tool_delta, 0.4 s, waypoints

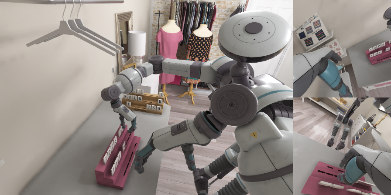R -91 704 826, -8 100 5, 91 10 -40, 24, tips 21 36 153, 29 80 155, 6 80 154. L 75 399 317, 1 100 1, 100 -1 -2, 119, tips 21 14 152, 30 -130 154, 6 -130 154. Base. Camera 894, 2 50 87, 100 -5 0

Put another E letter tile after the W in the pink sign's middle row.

R653454491500504544500t500500500i500500500m500500500 L501500500500500500500t500500500 B500500500
